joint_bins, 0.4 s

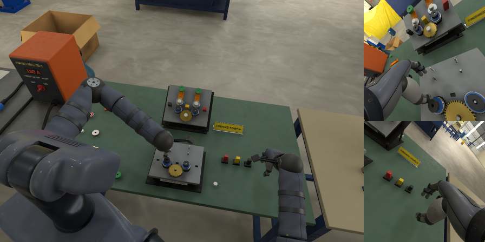R joints 49 50 -36 90 62 -71 3, 621 -321 133, 0 0 -100, 94 34 0, 48, tips 15 15 124, 24 78 126, 6 78 125, -10 40 65, -21 39 59. L joints 96 20 -110 113 61 -96 133, 488 82 105, 0 0 -100, -79 -62 0, 58, tips 7 -11 124, 24 -84 125, 6 -84 125, -10 -40 66, -21 -39 60. Torso joints 721. Base. Camera 12 -259 938, 58 33 -74, 53 -85 4

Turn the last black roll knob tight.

128 128 128 130 127 127 130 128 128 128 128 128 128 128 128 128 128 128 128 128 128 128 128 127 119 130 136 132 120 143 155 132 129 128 128 128 128 128 128 128 128 128 128 128 128 128 128 128 128 128
